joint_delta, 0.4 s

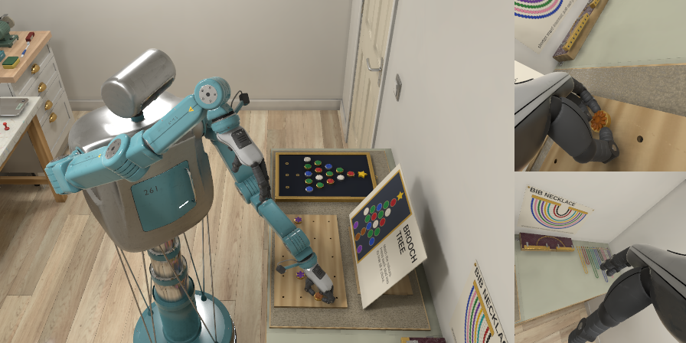R joints 122 -16 -54 37 55 -106 46, 505 56 621, 0 0 -100, 100 0 0, 96, tips 15 -12 123, 21 106 124, 4 106 125. L joints 24 12 -13 73 -1 -59 29, 554 274 14, 1 0 -100, -96 -27 -1, 16, tips 17 -24 107, 17 -66 108, 7 -44 74. Torso joints 457. Base. Camera 1201 -436 1386, -61 45 -65, 61 79 -3

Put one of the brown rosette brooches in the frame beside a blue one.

R501500500498500500499500 L499501500504501495499484t500494497i501507497m500500495
